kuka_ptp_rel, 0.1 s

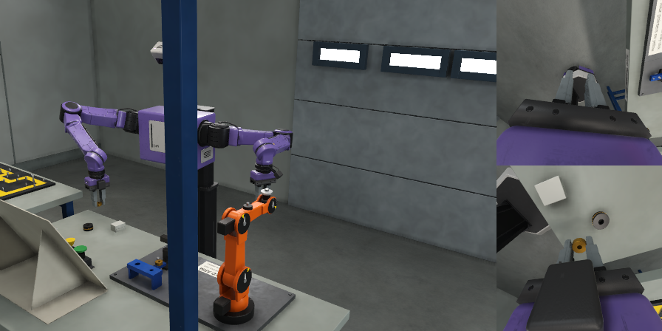R joints 110 46 54 120 -66 -78 21, 417 -167 112, 0 -1 -100, 94 -35 0, 27. L joints 96 128 90 123 -50 -119 -90, 246 550 215, 0 -1 -100, 82 -57 1, 26. Torso joints 746. Base. Camera 1860 1265 925, -86 -41 -31, -44 90 3

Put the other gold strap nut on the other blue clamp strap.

R: PTP_REL {A1 -0.85, A2 -1.43, A3 0.79, A4 -0.68, A5 -0.06, A6 -0.04, A7 0.98}
R: GRIP(0.0)
L: PTP_REL {A1 0.07, A2 0.07, A3 -0.19, A4 0.10, A5 -0.21, A6 0.16, A7 -0.06}
SET_torso({t1 1.1})
